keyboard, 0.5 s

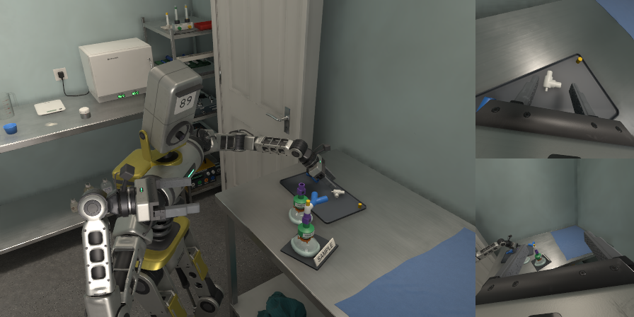R -125 515 723, 96 8 26, 26 -7 -96, 110. L 369 908 1338, 69 71 -14, -19 0 -98, 61. Base. Camera 981, -1 51 86, 100 3 0

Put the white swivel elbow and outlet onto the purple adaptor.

L> d8 f24 s1
